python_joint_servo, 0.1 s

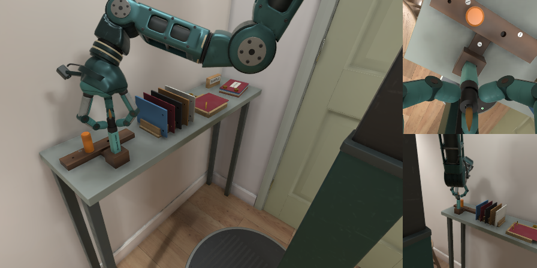R joints -37 12 92 34 -83 122, 364 287 115, 0 -1 -100, 12 -99 1, 23, tips 0 -20 136, 17 10 137, -17 10 137. Torso joints 830. Base. Camera -99 470 412, 56 -61 -55, -70 -71 8
arm.servo_j([-0.642, 0.204, 1.611, 0.592, -1.450, 2.126])
arm.gripper.move(0.023)
arm.move_thumb(0.000, -0.020, 0.136)
arm.move_index(0.017, 0.010, 0.137)
arm.move_middle(-0.017, 0.010, 0.137)
torso.move(0.830)
base.move(0.000, 0.000, 0.000)

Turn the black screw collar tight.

arm.servo_j([-0.619, 0.309, 1.456, 0.701, -1.727, 1.687])
